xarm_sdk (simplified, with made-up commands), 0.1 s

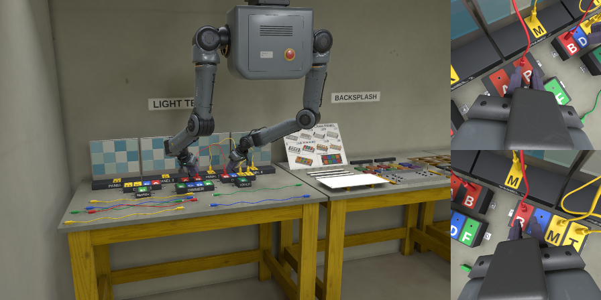R 444 42 86, 52 32 -79, 53 -85 0, 22. L 446 250 87, 52 -45 -72, -65 -76 0, 22. Base. Camera -1344 529 595, 95 -24 -21, -25 -97 -2
right.set_servo_cartesian([443.7, 42.3, 86.3, 179.7, -37.5, 32.4])
right.set_gripper_position(197)
left.set_servo_cartesian([445.6, 250.3, 87.2, 179.8, -43.7, -40.7])
left.set_gripper_position(197)
base.move(0.0, 0.0, 0.0)

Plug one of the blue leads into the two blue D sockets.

right.set_servo_cartesian([413.2, 15.0, 101.5, 180.1, -27.0, 37.7])
left.set_servo_cartesian([416.6, 252.4, 102.5, 179.7, -33.4, -45.7])
base.move(0.1, 0.0, 0.0)
